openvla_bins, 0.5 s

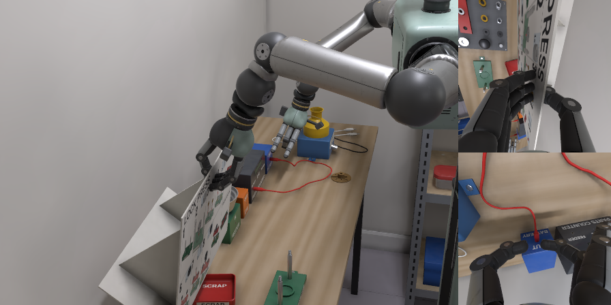R 194 -19 2204, -28 89 37, -32 28 -91, 18, tips 0 -19 129, 23 100 131, 0 17 130, -23 101 131. L -33 54 1373, -36 78 50, -90 -44 3, 0, tips 0 9 144, 23 -6 146, 0 -7 146, -23 -7 146. Base. Camera 1056, -4 -90 -44

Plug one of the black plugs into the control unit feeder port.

139 55 174 166 150 137 36 128 128 128 128 128 129 128 128 128 128 128 128 128 128 128 128 128 128 0 128 128 128 128 128 128 128 128 128 128 128 127 128 128 128
